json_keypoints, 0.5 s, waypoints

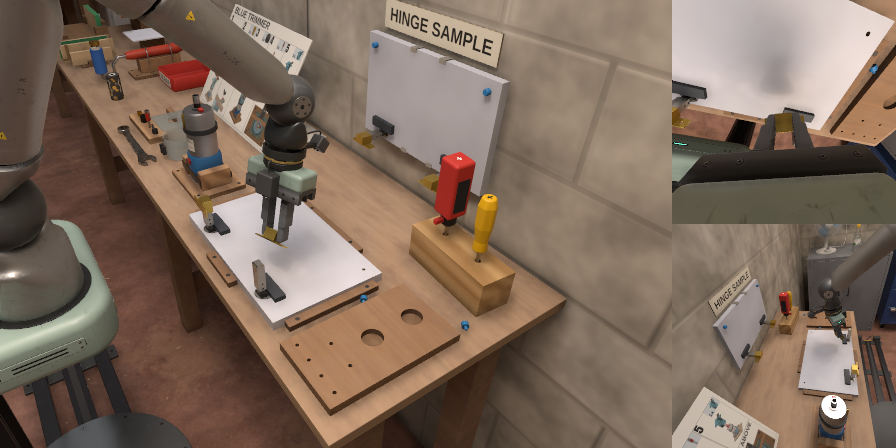R 406 -139 100, -21 -7 -97, 36 -93 -1, 22. Camera 90 -778 624, 46 67 -58, 83 -56 1
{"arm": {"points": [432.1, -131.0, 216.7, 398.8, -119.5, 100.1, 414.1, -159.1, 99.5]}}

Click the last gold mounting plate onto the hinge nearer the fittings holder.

{"arm": {"points": [460.0, -170.3, 187.3, 364.3, -165.2, 114.3, 365.5, -185.6, 114.2]}}
